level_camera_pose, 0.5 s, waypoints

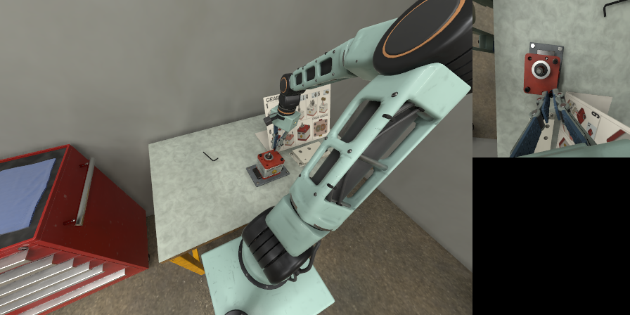R 184 514 507, 0 100 0, -70 0 71, 10. Base. Camera 661, 0 76 65, 100 0 0
R546629377500600500430500571010 B500500500

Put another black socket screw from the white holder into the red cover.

R546631377499600500430499571000
